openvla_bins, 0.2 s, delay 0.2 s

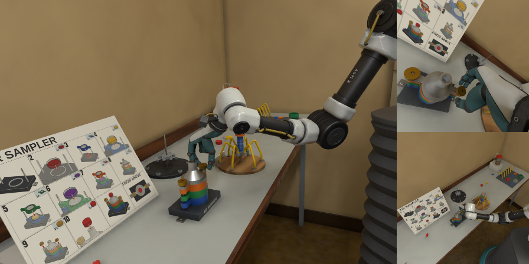R 14 101 913, 7 96 28, -77 -12 63, 33, tips 14 22 124, 24 70 125, 6 70 125, -10 40 66, -22 39 59. Base. Camera 461, -7 -96 -28

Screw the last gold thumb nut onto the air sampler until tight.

128 129 128 122 57 107 83 128 128 128 128 128 128 128 128 128 128 128 128 128 128 128 128 128 128
